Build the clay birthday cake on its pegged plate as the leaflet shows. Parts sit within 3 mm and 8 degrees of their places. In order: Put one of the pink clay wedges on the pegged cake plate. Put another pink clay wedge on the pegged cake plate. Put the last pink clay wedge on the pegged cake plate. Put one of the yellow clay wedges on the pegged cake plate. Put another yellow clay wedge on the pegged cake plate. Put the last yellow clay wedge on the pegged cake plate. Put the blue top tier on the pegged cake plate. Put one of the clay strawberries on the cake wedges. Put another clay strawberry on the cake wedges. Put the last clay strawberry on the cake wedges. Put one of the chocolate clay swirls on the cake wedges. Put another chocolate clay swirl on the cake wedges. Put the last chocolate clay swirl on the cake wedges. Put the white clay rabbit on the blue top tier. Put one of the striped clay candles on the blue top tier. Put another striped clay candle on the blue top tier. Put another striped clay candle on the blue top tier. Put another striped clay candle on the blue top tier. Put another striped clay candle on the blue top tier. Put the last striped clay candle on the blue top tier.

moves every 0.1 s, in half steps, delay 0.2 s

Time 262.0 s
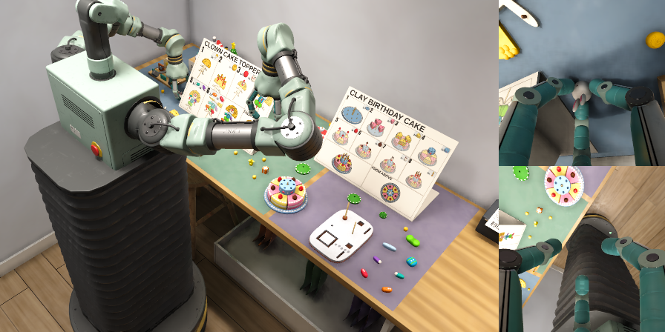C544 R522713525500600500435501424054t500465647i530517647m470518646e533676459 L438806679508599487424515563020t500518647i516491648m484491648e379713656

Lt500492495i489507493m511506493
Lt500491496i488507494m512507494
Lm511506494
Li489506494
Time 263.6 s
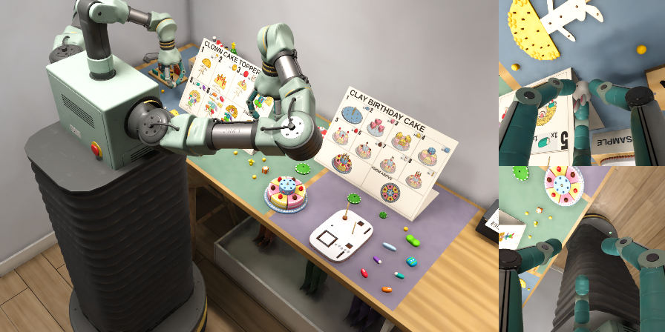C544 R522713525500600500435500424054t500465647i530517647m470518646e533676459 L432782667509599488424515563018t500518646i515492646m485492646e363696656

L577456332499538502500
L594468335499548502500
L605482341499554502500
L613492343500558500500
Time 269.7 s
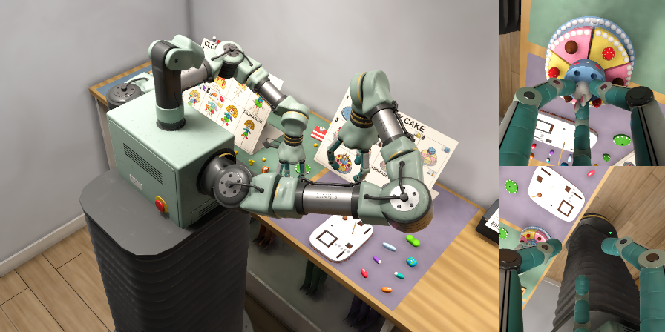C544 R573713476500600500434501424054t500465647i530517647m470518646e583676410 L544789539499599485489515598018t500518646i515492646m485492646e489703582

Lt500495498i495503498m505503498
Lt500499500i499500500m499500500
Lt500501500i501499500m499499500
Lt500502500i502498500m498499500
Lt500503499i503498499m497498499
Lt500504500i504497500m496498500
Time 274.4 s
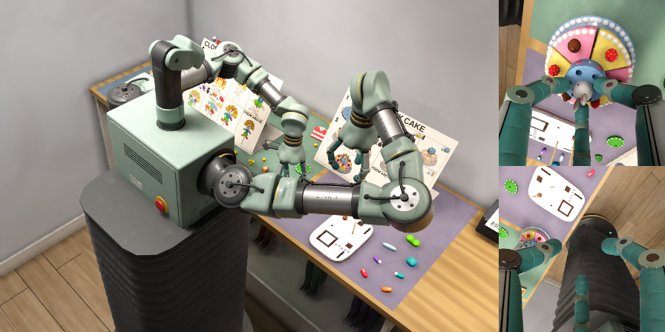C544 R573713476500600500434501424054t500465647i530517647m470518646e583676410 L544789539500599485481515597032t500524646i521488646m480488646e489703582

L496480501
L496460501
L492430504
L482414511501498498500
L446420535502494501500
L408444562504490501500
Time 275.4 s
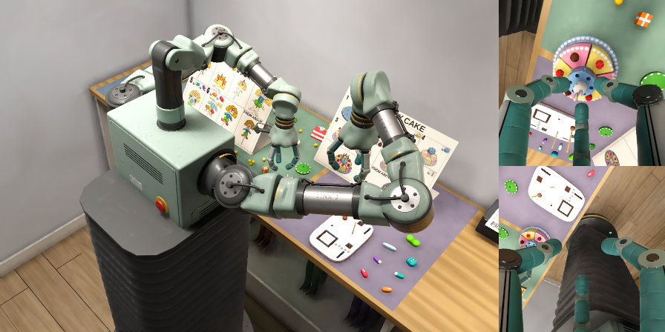C544 R573713476500600501434501424054t500465647i530517647m470518646e583676410 L531776548501599487476513596032t500524646i521488647m479488646e473692594

L342530604509478503500e356496560
L344530604509478503500
L344532604509478503500
L344532604509480503500
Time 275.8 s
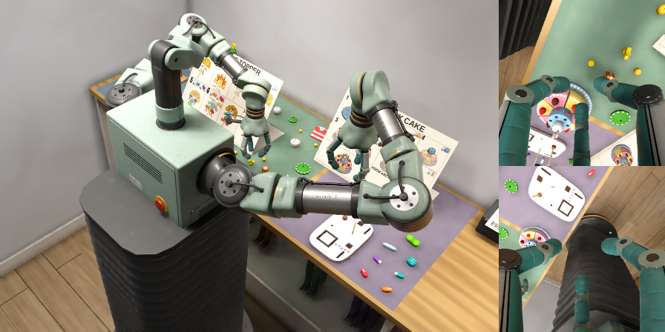C544 R573713476500600501434501424054t500465647i530517647m470518646e583676410 L508779564501600492466508594032t500524646i521488647m480488646e451691604

L351530600509480503500
L362528592508482501500e340530513
L379524580506486500500e349542503
L393522568506490502500e368540497
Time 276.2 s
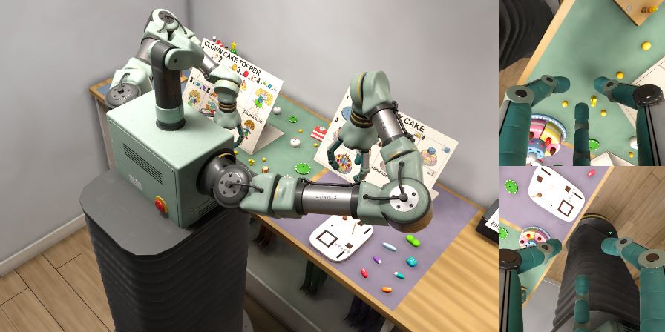C544 R573713476500600501434501424054t500465647i530517647m470518646e583676410 L486784580500600496456503590032t500524646i521488647m480488646e426693609

L414516556504492501500e396534491
L432512545504494501500e423520490
L457508528e452512493
L476502515e476500496
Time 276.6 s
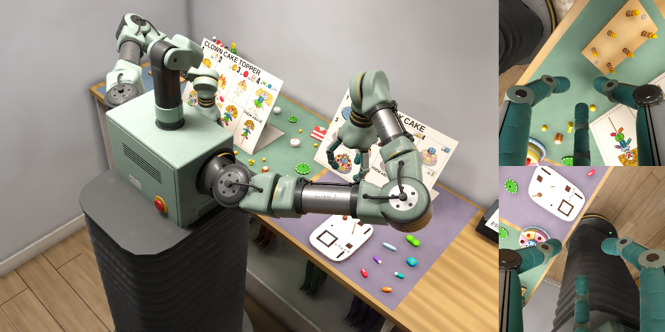C544 R572713476500600500434501424054t500465647i530517647m470518646e583676410 L470788590500600499451501587032t500524646i521488647m480488646e408698608

Le496500499
L496498501
hold
hold
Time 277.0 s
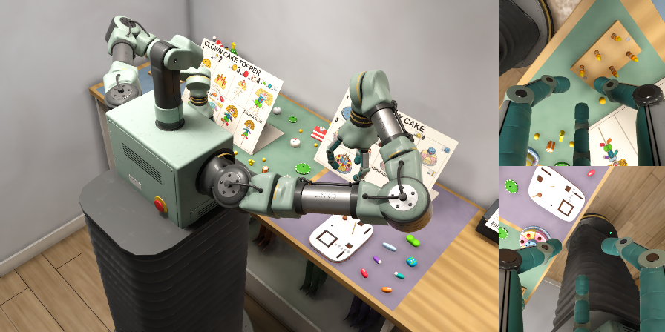C544 R572713476500600500434501424054t500465647i530517647m470518646e583676410 L466788593500600500450501587032t500524646i521488647m480488646e404698607

Lt500498500i499501500m499499499
Lm497498501
hold
Lm497499501
Lm497499501
Lm497499501
Lm497498501
Lm497498501
hold
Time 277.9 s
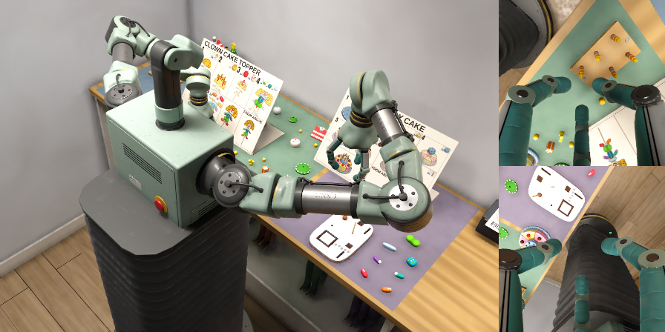C544 R572713476500600500434501424054t500465647i530517647m470518646e583676410 L466789593500600500450500587035t500523646i520489646m473485648e404698607

Lm497498500
Lm497498500
hold
Lm497498500
Lm497498500
Lm499499499
Lm497498500
hold
Lm497498500
Lm497498500
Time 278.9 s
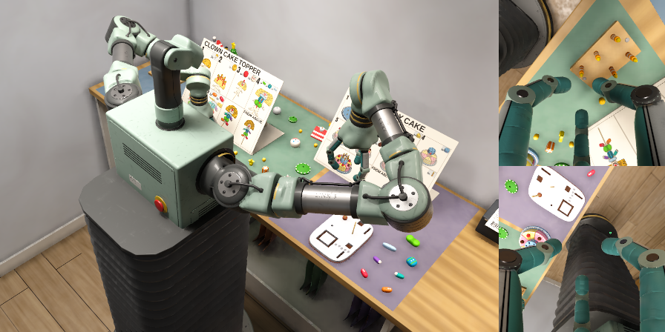C544 R572713476500600500434501424054t500465647i530517647m470518646e583676410 L466789593500600500450500587041t500523646i520489646m466480648e404698607

Lm497498500
Lm497499500
Lm497499500
Lm497499500
Lm497498500
Lm497498500
Lm497498500
Lm497498500
Lm497498500
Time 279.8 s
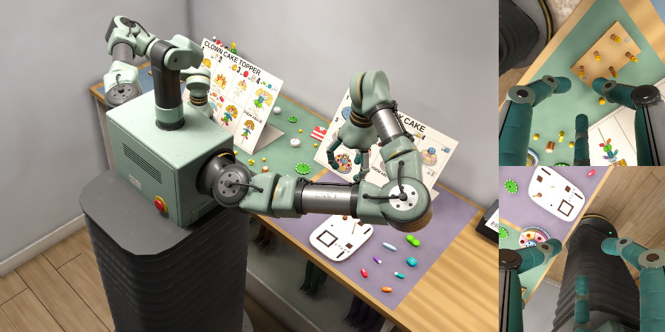C544 R572713476500600500434501424054t500465647i530517647m470518646e583676410 L466789593500600500450500587047t500523646i520489646m458476648e404698607

Lm497498500
Lm497498500
Lm497498500
Lm497498500
Lm497498500
Lm497498500
Lm497498500
Lm497498500
Lm497499499
hold
Lm497499499
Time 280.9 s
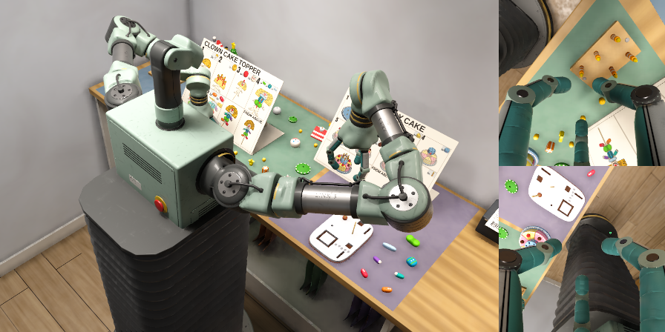C544 R572713476500600500434501424054t500465647i530517647m470518646e583676410 L466789593500600500450500587053t500523646i520489646m449471648e404698607

Lm497498499
hold
Lm497498499
hold
Lm498499500
L498500499m498499500
L500514500
L503532499
L503548499
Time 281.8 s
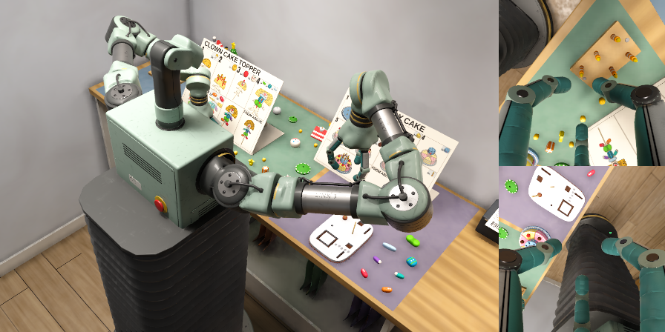C544 R572713476500600500434501424054t500465647i530517647m470518646e583676410 L466789593500600500450500587058t500523646i520489646m444468647e405699607

L501556498
L500552500502500501500
L498544499
L499528497
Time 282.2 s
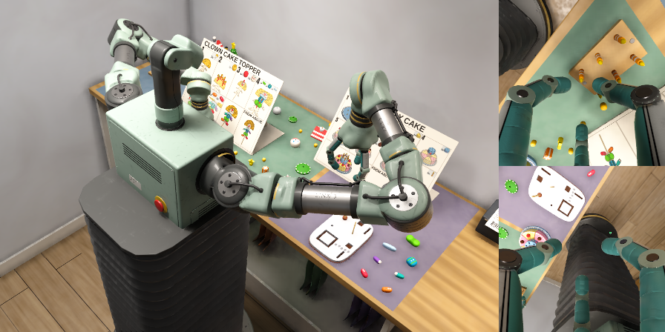C544 R572713476500600500434501424054t500465647i530517647m470518646e583676410 L467796593500600500450500587058t500523646i520489646m444467647e407703608

hold
hold
L498500499
hold
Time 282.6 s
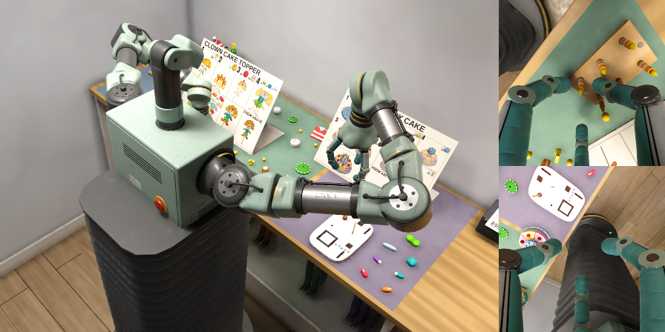C544 R572713476500600500434501424054t500465647i530517647m470518646e583676410 L467800593500600500450500587058t500523646i520489646m444467647e408705608

hold
Lt500496501i497502501
hold
Lt500496501
Lt500496501i497502500
Lt500496501i497502500
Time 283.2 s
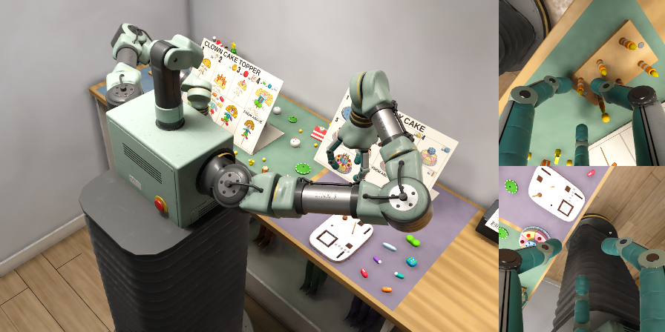C544 R572713476500600500434501424054t500465647i530517647m470518646e583676410 L467800593500600500450500587054t500519647i518490647m444467647e408705608

Lt500496500i497502500
Lt500494499i497502500
Lt500493499i497502500
Lt500495499i497501500
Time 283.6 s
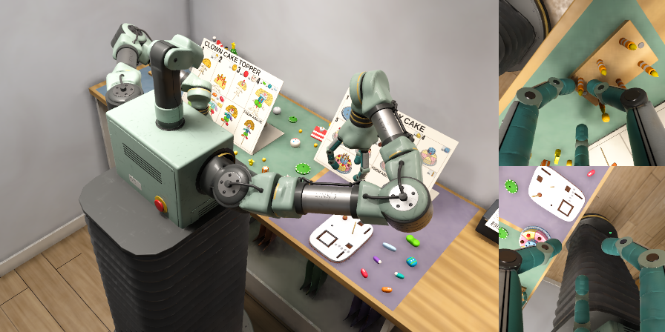C544 R572713476500600500434501424054t500465647i530517647m470518646e583676410 L467800593500600500450500587048t500514648i515492648m444467647e408705608

Li497502500
Lt500497499i497502500
Lt500496498i497502500
Lt500495498i497502500
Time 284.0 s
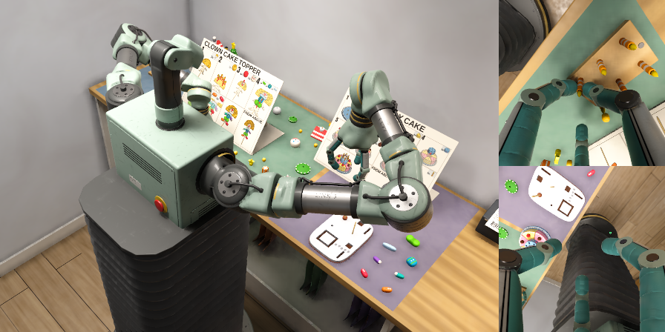C544 R572713476500600500434501424054t500465647i530517647m470518646e583676410 L467800593500600500450500587043t500509647i512493648m444467647e408705608

Li496503499
L498496499
L498482499t500498498
L498462499
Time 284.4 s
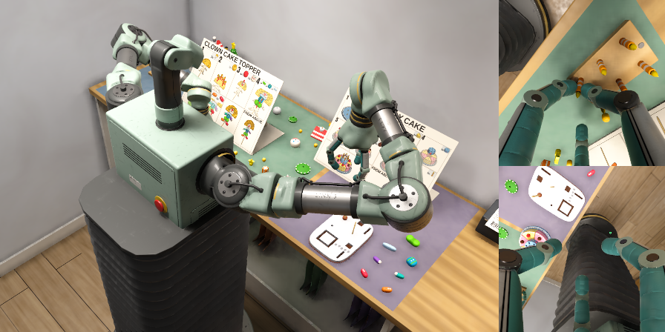C544 R572713476500600500434501424054t500465647i530517647m470518646e583676410 L467800593500600500450500587041t500507646i512492649m444467647e408705608

L501432498e488458498
L506408494500504500500
L534398473497514501500
L571404450497526503500
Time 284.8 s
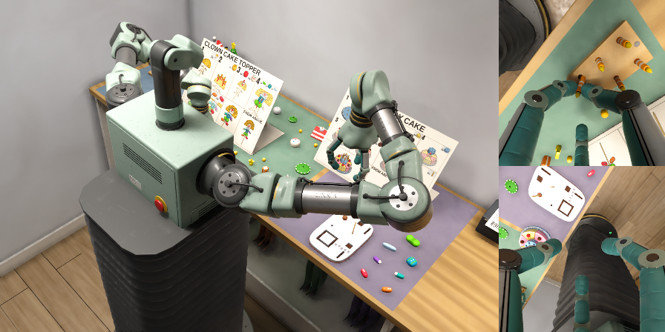C544 R572713476500600500434500424054t500465647i530517647m470518646e583676410 L467795593500600500450500587041t500507646i511492649m444467647e407701608

L609422424495542503500
L635442410494552504500e670460503
L649460400492560504500e690468491
L655472395491566503500e700474475
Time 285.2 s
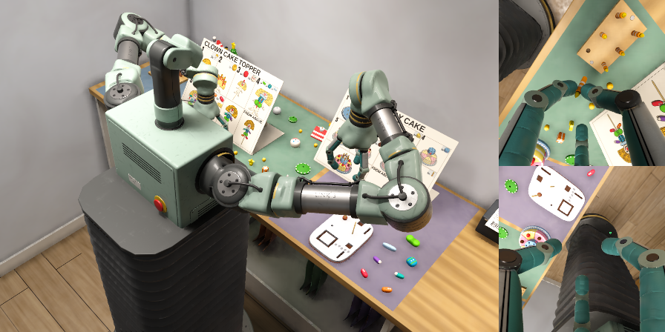C544 R572713476500600500434501424054t500465647i530517647m470518646e583676410 L477782586499600499462500593041t500507646i511492649m444467647e420694609

L656478391489570503500e696484461
L656480389489572503500
L654482391489570501500
L653482393489568501500
